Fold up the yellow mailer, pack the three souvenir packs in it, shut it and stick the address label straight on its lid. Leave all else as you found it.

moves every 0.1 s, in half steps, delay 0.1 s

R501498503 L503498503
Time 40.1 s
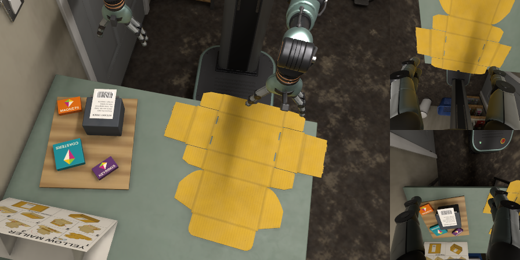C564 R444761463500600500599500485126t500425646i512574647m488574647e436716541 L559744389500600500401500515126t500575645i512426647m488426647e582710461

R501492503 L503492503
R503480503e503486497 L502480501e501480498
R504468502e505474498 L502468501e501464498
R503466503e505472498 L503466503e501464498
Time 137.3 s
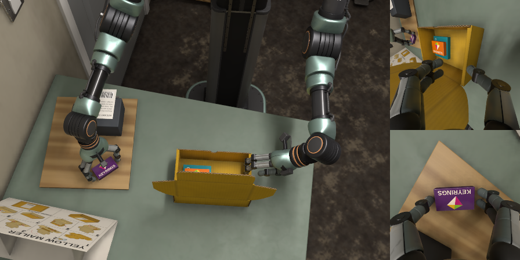C564 R429809369511598485421500439073t500455645i512545647m488545646e448726449 L548784357436577504577564495044t500531646i512470647m488470647e593731433

Rt500500501i500496500m500496500
Rt500514499i500487499m500486499
Rt500528495i500477497m500476497
Rt500533493i500474496m500474496
Rt500536490i500471494m500471494
hold
Ri500471494m500471494
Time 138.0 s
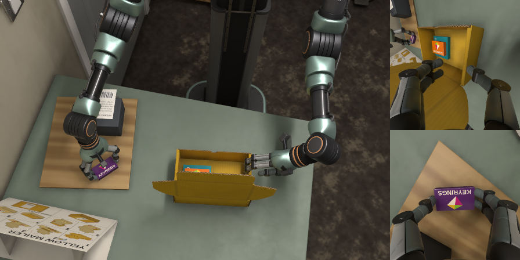C564 R429809369511598485421500439068t500457645i512542647m488542646e448726449 L548784356436577504577564495044t500531646i512470647m488470647e593731433

Rt500535491
hold
R501492503
R504472502
R511448500498496499500
R542436498500486500500
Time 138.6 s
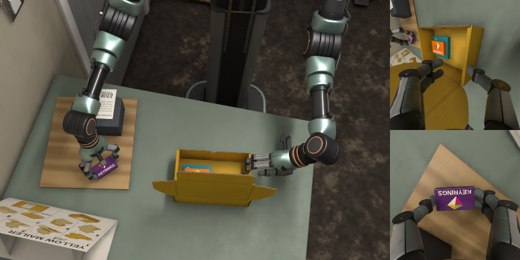C564 R430804369512598485421500438068t500457645i512542647m488542646e447726451 L548784356436577504577564495044t500531646i512470647m488470647e593731433

R576432494500476500500
R595436489500470500500
R600442487500468500500
R607452487500466500500
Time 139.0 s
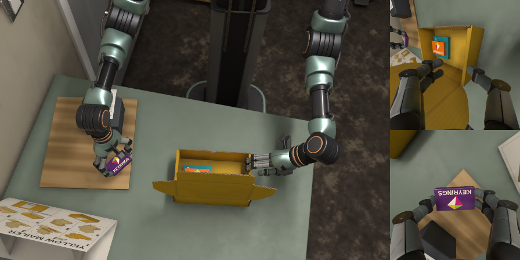C564 R448790367514598487436499424068t500457645i512542647m488542646e453730453 L548784357436577504577564495044t500531646i512470647m488470647e593731433

R608460488501464498500
R608472488503464499500
R613478487500462500500
R608490488500464500500
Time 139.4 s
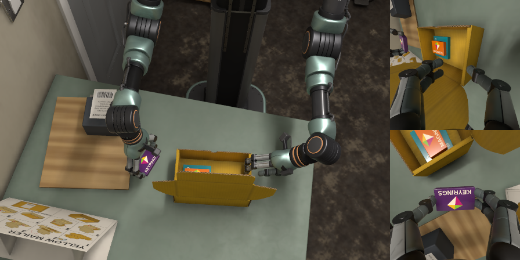C564 R472784364517598492459500409068t500457645i512542647m488542646e470733448 L548784356436577504577564495044t500531646i512470647m488470647e593731433

R602500487500468500500
R595510489500470500500
R588518490500470500500
R585522491500472500500
